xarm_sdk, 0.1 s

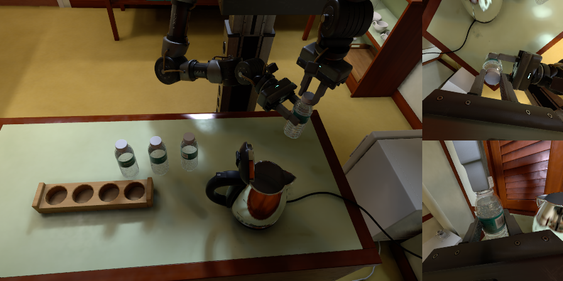R 518 6 1014, 83 55 -9, 55 -84 0, 45. L 515 3 1090, 0 0 -100, -86 -51 0, 31. Camera 998 -327 1568, -59 11 -80, 10 99 5
right.set_servo_cartesian([518.1, 6.1, 1013.7, 177.8, -84.7, 35.5])
right.set_gripper_position(350)
left.set_servo_cartesian([515.5, 2.6, 1089.8, 179.8, 0.1, -59.6])
left.set_gripper_position(239)

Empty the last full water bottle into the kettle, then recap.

right.set_servo_cartesian([518.0, 8.6, 1015.7, 181.3, -85.2, 28.4])
right.set_gripper_position(315)
left.set_servo_cartesian([514.9, 3.5, 1091.1, 179.8, 0.2, -40.2])
left.set_gripper_position(0)
